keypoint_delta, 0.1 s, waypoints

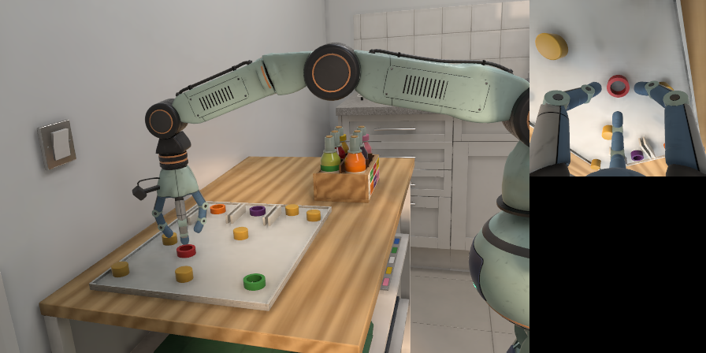R -210 417 1053, 1 100 1, -20 -1 98, 54, tips 0 -35 147, 31 18 147, -30 17 146. Base. Camera 478, -2 28 96, 100 8 0

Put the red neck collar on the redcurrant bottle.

R501506502497499502499500493i500500500m500500500 B501501500
